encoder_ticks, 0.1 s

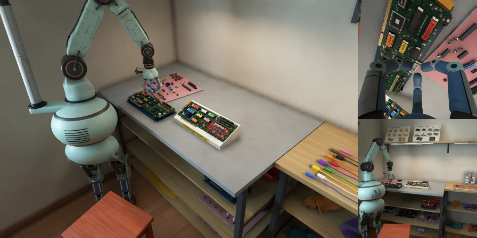R joints 70 27 126 17 26 -29, 112 -366 82, 0 1 -100, 56 -83 -1, 19, tips 0 -19 132, 14 8 132, -14 8 132. Torso joints 281. Base. Camera -1304 -469 805, 83 -2 -55, -7 -100 -6
2843,2354,3487,2238,2339,1716,19,0,-19,132,14,8,132,-14,8,132,281,0,0,2048

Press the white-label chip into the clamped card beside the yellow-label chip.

2829,2375,3497,2246,2305,1714,16,0,-17,132,14,7,132,-14,7,132,281,0,0,2048
